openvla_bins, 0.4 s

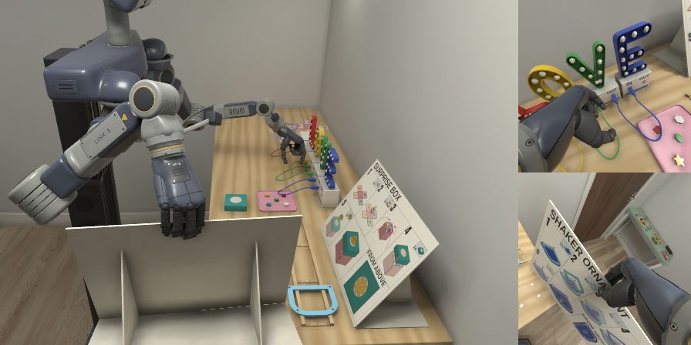R -130 102 740, -10 83 55, 51 52 -69, 0, tips 17 46 122, 20 59 125, 5 53 124, -12 48 119, -28 54 110. L 134 -46 1578, -2 99 15, -100 -1 -7, 27, tips 15 -17 124, 15 -76 125, 6 -43 75, -10 -41 66, -21 -39 59. Base. Camera 1667, 4 -88 -47

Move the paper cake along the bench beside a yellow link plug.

128 128 128 128 128 128 0 128 128 128 128 128 128 128 128 128 128 128 128 128 128 128 128 128 128 128 128 128 73 128 128 128 128 128 128 128 128 128 128 128 128 128 128 128 126 226 128
